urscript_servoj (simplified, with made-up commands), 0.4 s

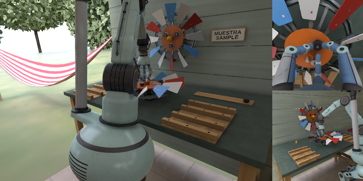R joints -31 18 100 -6 52 57, 404 244 119, 0 1 -100, 92 -39 0, 30, tips 0 -22 145, 21 10 146, -20 14 146. Torso joints 200. Base. Camera -472 -474 390, 70 64 -31, 66 -75 -6
servoj([-0.5330, 0.3216, 1.7533, -0.1077, 0.9051, 0.9934])
rq_move(201)
set_thumb([0.000, -0.022, 0.145])
set_index([0.021, 0.010, 0.146])
set_middle([-0.020, 0.014, 0.146])
set_torso([0.200])
set_base([0.000, 0.000, 0.0000])

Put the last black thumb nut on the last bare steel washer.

servoj([-0.3885, 0.2408, 1.7520, -0.0724, 0.9738, 0.7997])
rq_move(178)
set_thumb([0.000, -0.029, 0.146])
set_index([0.026, 0.014, 0.146])
set_middle([-0.025, 0.015, 0.146])
set_base([0.000, 0.000, 0.0001])
